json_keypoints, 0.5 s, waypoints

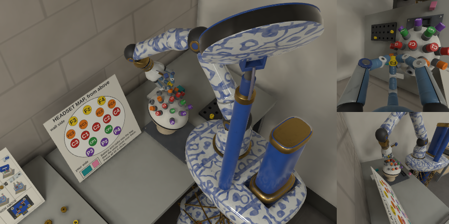R 440 35 1033, -28 -51 -82, 28 77 -57, 15, tips 0 -15 146, 14 8 146, -14 8 146. Base. Camera -493 748 2331, 49 -37 -79, -61 -79 -1
{"arm": {"points": [473.0, 95.5, 1131.1, 434.8, 21.3, 1043.0, 444.4, 48.4, 1023.0], "thumb": [0.0, -14.9, 146.1], "index": [13.7, 8.0, 146.3], "middle": [-13.7, 7.8, 145.8]}, "base": [0.0, 0.0, 0.000]}

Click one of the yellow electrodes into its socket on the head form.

{"arm": {"points": [517.5, 211.9, 1081.6, 474.4, 130.6, 1004.0, 479.0, 144.2, 989.8], "thumb": [0.0, -3.4, 140.3], "index": [-1.8, -1.6, 136.8], "middle": [1.0, -0.4, 137.2]}, "base": [0.0, 0.1, 0.000]}
